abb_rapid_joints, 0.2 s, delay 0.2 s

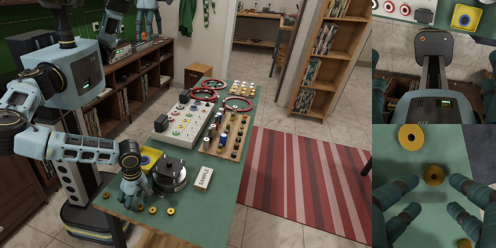R joints 96 69 -117 97 -91 68 -32, 458 -375 29, 0 0 -100, -49 -87 0, 30, tips 19 -23 131, 19 24 131, -19 23 131, -19 -23 131. L joints 154 -6 -128 47 -18 111 -46, 412 0 510, 0 0 -100, 0 -100 0, 112, tips 19 66 131, 19 -66 131, -19 -66 131, -19 66 131. Torso joints 675. Base. Camera 702 -811 680, -14 82 -56, 98 19 3
T_ROB_R: MoveAbsJ [96.2,68.5,-117.4,97.3,-90.6,68.4,-32.1], vmax, fine, tool0;
T_ROB_R: g_MoveTo 30.5;
T_ROB_R: Set_thumb [18.6,-23.2,131.3];
T_ROB_R: Set_index [18.6,23.5,131.1];
T_ROB_R: Set_middle [-18.6,22.8,131.1];
T_ROB_R: Set_ring [-18.6,-23.0,130.8];
T_ROB_L: MoveAbsJ [153.8,-6.0,-127.6,47.0,-18.4,110.9,-46.2], vmax, fine, tool0;
T_ROB_L: g_MoveTo 111.7;
T_ROB_L: Set_thumb [18.6,66.1,131.0];
T_ROB_L: Set_index [18.6,-66.1,131.0];
T_ROB_L: Set_middle [-18.6,-66.1,131.0];
T_ROB_L: Set_ring [-18.6,66.1,131.0];
Set_torso [675.1];
Set_base [0.0,0.0,0.0];

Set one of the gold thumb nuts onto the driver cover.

T_ROB_R: MoveAbsJ [94.5,67.6,-117.8,96.3,-91.1,66.4,-31.9], vmax, fine, tool0;
T_ROB_R: Set_thumb [18.6,-22.7,131.2];
T_ROB_R: Set_index [18.6,23.6,131.1];
T_ROB_R: Set_middle [-18.6,22.3,131.0];
T_ROB_R: Set_ring [-18.6,-23.1,130.7];
